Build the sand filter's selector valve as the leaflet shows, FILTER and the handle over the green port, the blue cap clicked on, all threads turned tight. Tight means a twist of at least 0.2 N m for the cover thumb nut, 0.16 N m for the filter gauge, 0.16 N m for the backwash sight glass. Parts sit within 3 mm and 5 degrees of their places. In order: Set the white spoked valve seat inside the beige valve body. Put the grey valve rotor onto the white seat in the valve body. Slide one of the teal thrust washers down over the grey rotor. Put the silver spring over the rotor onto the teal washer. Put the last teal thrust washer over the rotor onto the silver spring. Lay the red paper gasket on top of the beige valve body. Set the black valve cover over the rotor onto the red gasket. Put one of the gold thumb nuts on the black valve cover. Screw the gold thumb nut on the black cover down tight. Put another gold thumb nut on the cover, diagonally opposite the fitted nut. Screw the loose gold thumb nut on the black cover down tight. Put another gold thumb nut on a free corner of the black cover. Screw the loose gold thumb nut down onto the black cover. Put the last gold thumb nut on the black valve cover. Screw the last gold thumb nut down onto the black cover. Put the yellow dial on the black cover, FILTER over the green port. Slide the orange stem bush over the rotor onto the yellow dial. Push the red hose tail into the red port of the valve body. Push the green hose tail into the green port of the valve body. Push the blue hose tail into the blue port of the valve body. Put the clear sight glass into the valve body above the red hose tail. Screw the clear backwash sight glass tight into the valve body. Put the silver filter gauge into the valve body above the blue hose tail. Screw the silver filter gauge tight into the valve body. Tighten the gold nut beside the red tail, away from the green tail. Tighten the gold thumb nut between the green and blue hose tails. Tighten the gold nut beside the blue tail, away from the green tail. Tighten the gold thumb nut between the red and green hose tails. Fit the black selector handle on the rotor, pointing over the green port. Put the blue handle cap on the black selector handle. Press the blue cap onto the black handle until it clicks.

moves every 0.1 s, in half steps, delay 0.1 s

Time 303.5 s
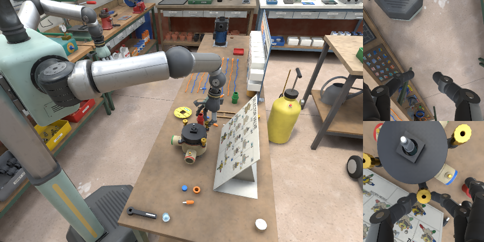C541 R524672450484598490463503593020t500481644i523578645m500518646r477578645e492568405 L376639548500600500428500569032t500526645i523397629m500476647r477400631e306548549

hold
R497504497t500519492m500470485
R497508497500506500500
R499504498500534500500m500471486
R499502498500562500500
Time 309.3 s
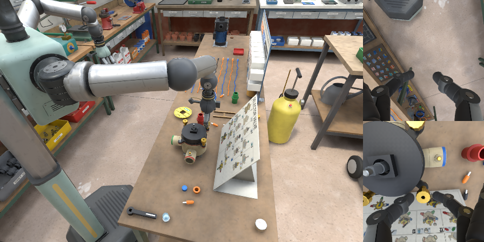C541 R524672449500600498516502599032t500474645i523600631m500524646r477601631e494570389 L376639548500600500428500569032t500526645i523397629m500476647r477400631e306547550

R499500498499396502500e499480512
R499498498500398500500t500502500m500498500
R499496498500400500500t500504500m500496500
R498496499502398501500e499496510
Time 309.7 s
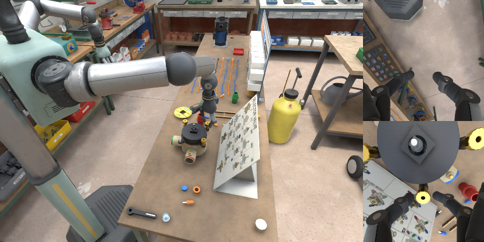C541 R524672449499600498442501582031t500475645i523599632m500523646r477602629e494566390 L376639548500600500428500569032t500526645i523397629m500476647r477400631e305548549

R499498498500398500500t500504500m500496500
R497500497500410500500t500501500m500498500
R496500499500448500500t500507498i500501499m500489497r500497502e498490514
R498498499500498500500t500514495i500498501m500479492r500494505
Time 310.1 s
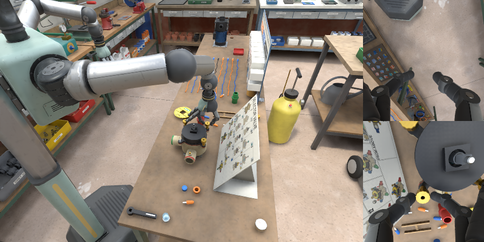C541 R524672449499600498404500527024t500478645i523600632m500519646r477602629e494564391 L376639548500600500428500569032t500526645i523397629m500476647r477400631e306547550

R498498499500556500500t500521492i500495504m500471486r500494505
R498498499501600498500t500520492i500494504r500494505
R498496499501618498500t500521491i500496503m500472486r500494505e501522496
R498496499500620500500t500520492i500497502m500473487r500493505
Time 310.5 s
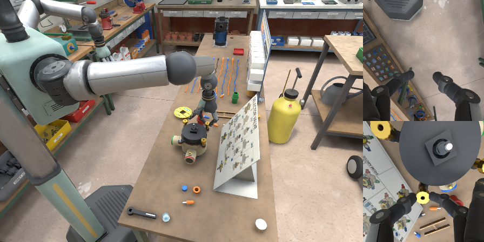C541 R524672449500600498427501569019t500480644i523591638m500516646r477596635e494566390 L376639548500600500428500569032t500526645i523397629m500476647r477400631e306547550

R500496500500620500500t500519492r500493504e501518502
R498496499501618498500t500519493m500474488r500493504
R498496499501618498500t500518493i500501499m500475488r500493504
R499496498500618500500r500493504e501516502
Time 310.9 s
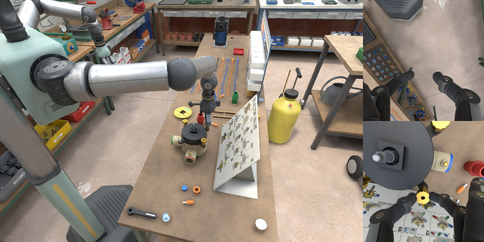C541 R524673449500600498508502600019t500480644i523587641m500516646r477588640e494570389 L376639548500600500428500569032t500526645i523397629m500476647r477400631e306547550

R499496498500620500500t500517493m500476489r500493504
R498496499500620500500t500516494m500477490r500494503
R499496498501620498500r500495502
R499496498501606498500t500510496i500503498m500485494r500498501e499510502
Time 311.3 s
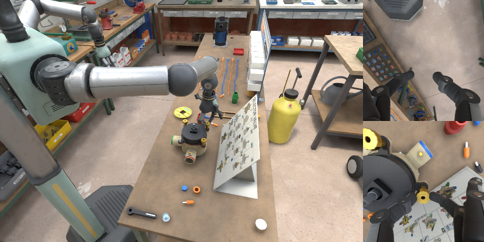C541 R524673449499600499583501556019t500480644i523584643m500517646r477580644e494574388 L376639548500600500428500569032t500526645i523397629m500476647r477400631e306547549

R498492499500562500500t500503499i500501499m500496499r500502499
R498490499t500499500i500501500m500500499
Rm500500499r500503499
R498494499500500500500t500499500m500500499
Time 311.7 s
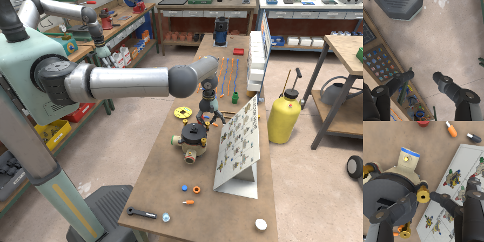C541 R524672449499600499598501521022t500479645i523583644m500518646r477581644e494575387 L376639548500600500428500569032t500526645i523397629m500476647r477400631e306547550

Rt500499500m500501500
Rt500496500i500504498m500505500r500504498
Rt500496500m500505500
Ri500506496r500507496
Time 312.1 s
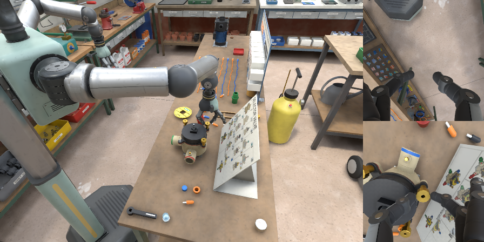C541 R524671449499600498598501521026t500477645i523587642m500521646r477584643e494575388 L376639548500600500428500569032t500526645i523397629m500476647r477400631e306547550

Ri500510493r500511493
R497498497500478500500i500508494m500501501r500511492e500488508
R495500497500436500500i500512491r500510493
R495498497500406500500r500508493e502478509
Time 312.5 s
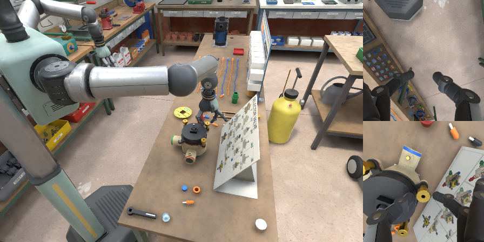C541 R524672449499600498594501533032t500474645i523593637m500524646r477594636e494574388 L376639548500600500428500569032t500526645i523397629m500476647r477400631e306547550

R497498497500400500500r500507495
R498498499500398500500i500506494
R498502499500398500500
R499502498500396500500
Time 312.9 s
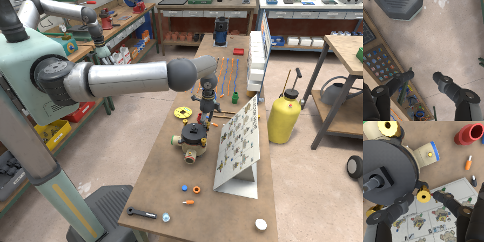C541 R524672449500600498546502589032t500474645i523599632m500524647r477601630e494570388 L376639548500600500428500569032t500526645i523397629m500476647r477400631e306547549

R499500498499398502500i500502498r500501499
R497500497499398502500
R498498499500398500500i500502498e498484514
R498498499502398501500t500503500i500505496m500496500
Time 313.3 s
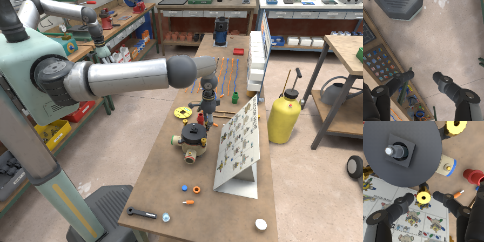C541 R524672449499600498472501596032t500474645i523598633m500524647r477602629e494568389 L376639548500600500428500569032t500526645i523397629m500476647r477400631e306547549

R497498497500398500500t500505500m500494500
R497498497500398500500e499496510
R498498499500396500500t500504500m500496500
R499500498500420500500t500502499m500496498r500499501e501508504
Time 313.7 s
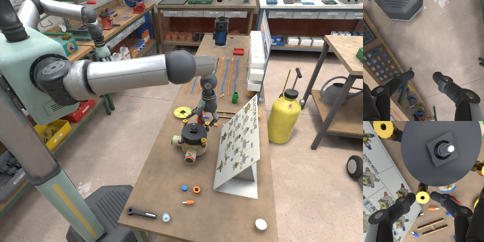C541 R523672449500600498413500549024t500477645i523601631m500519647r477602629e494565390 L376639548500600500428500569032t500526645i523397629m500476647r477400631e306547550

R498498499500462500500t500508497i500499501m500486494r500496503
R498498499500516500500t500516493i500496504m500475488r500494505
R498496499500574500500t500520492i500493506m500471486r500494505
R498496499501608498500i500492506r500494505e501516498
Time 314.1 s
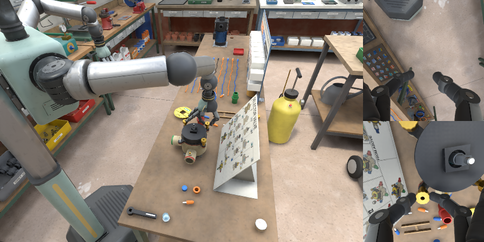C541 R523673449499600498408500539020t500479644i523599632m500517645r477598632e494566390 L376639548500600500428500569032t500526645i523397629m500476647r477400631e306547550

R500496500501618498500t500518493i500494505m500475488r500494505
R500496500500620500500t500519492i500494504m500472486r500493505e501514504
R501496498500620500500i500493504r500493504
R499496498501618498500i500495503r500493504
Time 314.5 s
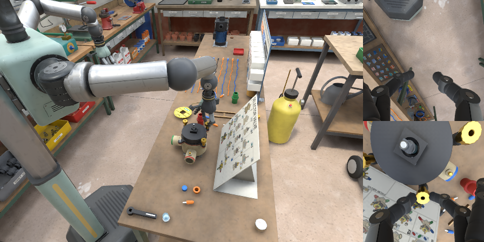C541 R523673449499600498471501596019t500480644i523591638m500516645r477591638e494570389 L376639548500600500428500569032t500526645i523397629m500476647r477400631e306547549

R499496498501620498500i500494503r500493504
R499496498500618500500i500494504r500493504e501516504
R499496498500618500500i500494503r500493504e500500508
R499496498500620500500i500495503r500494503
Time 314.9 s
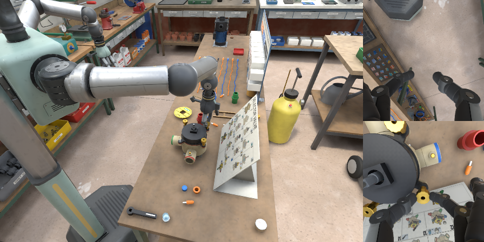C541 R524673449499600499556502583019t500480644i523584642m500517645r477583642e494574388 L376639548500600500428500569032t500526645i523397629m500476647r477400631e306547549

R497494497500620500500i500498501r500495502e501508504
R497494497500596500500t500510497i500501500m500485495r500499500
R497492497500548500500t500499500i500502499m500499500r500503499
R497490497m500500499
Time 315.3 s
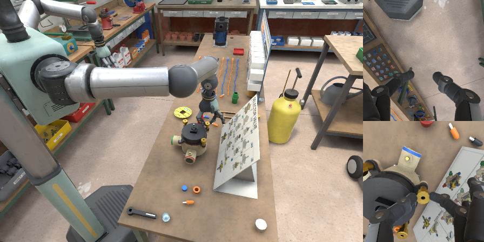C541 R524673449499600499597501523020t500480644i523582644m500517646r477578645e494575387 L377639548500600500428500569032t500526645i523397629m500476647r477400631e306547549

Rm500500499r500503499
Rt500499500m500500499
hold
Rt500497500m500502500
Rt500498500
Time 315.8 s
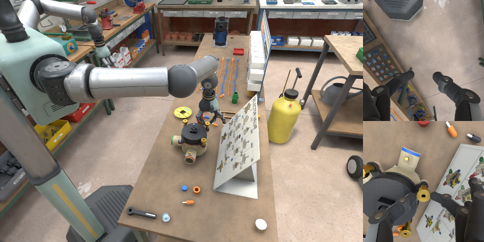C541 R524672449499600499598501521024t500478644i523583643m500520646r477582643e494575387 L376639548500600500428500569032t500526645i523397629m500476647r477400631e306547550

R496498499500494500500m500502500
R496498499500458500500t500499500i500506497m500502500r500506497e503482513
R498498499500420500500t500498500i500512492m500503500r500512492
R498498499500402500500e500478515
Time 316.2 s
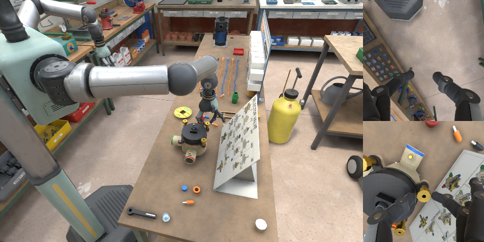C541 R524672449499600499591501541028t500476644i523586642m500522646r477585642e494573388 L376639548500600500428500569032t500526645i523397629m500476647r477400631e306547550

R497500497500398500500i500505496r500510493
R498498499500398500500i500504497r500510493
R499500498500396500500t500499501i500512490m500501501r500508494
R499502498500396500500r500505495
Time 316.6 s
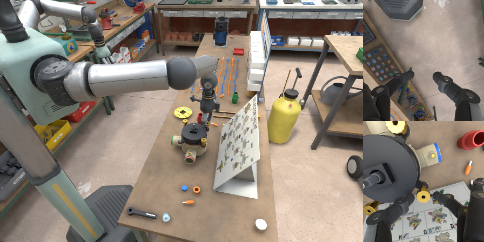C541 R524672449499600498538502593031t500475644i523591639m500524646r477598633e494569389 L376639548500600500428500569032t500526645i523397629m500476647r477400631e306547549

R499500498500398500500
R496500499500398500500i500506495r500504497
R496500499500398500500t500502500i500505495m500498500r500504496e498482514
R498498499500396500500t500506500m500494500e499492512
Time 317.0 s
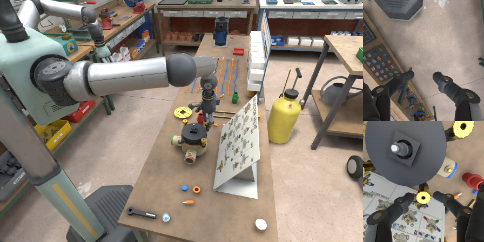C541 R523672449500600498463501593033t500474645i523599633m500525647r477600632e494567390 L376639548500600500428500569032t500526645i523397629m500476647r477400631e306547549

R499496498499396502500
R499498498499398502500t500505500m500494500r500501499e500504508
R498498499502404501500t500505498i500503497m500493497r500499501
R498500499502440501500t500512495i500501499m500483493r500496503
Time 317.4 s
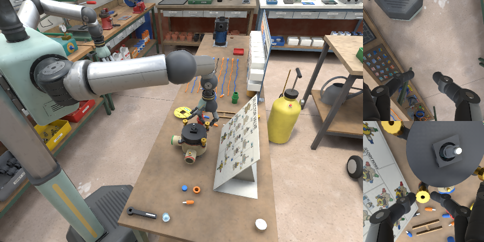C541 R524672449499600498409500542023t500478645i523598633m500519647r477602629e494565391 L376639548500600500428500569032t500526645i523397629m500476647r477400631e306547550

R498498499500484500500t500514494i500497502m500481491r500494505
R498496499500546500500t500516493i500495504m500477489r500494505
R498496499501594498500t500513495i500495504m500482492r500494505
R498496499501616498500t500511496i500497502m500485494r500494505
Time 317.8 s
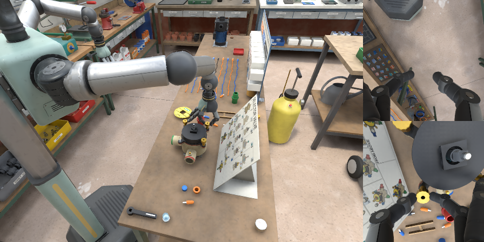C541 R524672449499600499412500548020t500480644i523592638m500517645r477597634e494566390 L377639548500600500428500569032t500526645i523397629m500476647r477400631e306547550

R498496499500620500500t500513495m500482492r500493505e501510502
R498496499500622500500t500515494i500498501m500478490r500493504
R498496499498620499500t500517493i500497502m500475489r500493504
R498496499500620500500t500519492i500496502m500473487r500493504
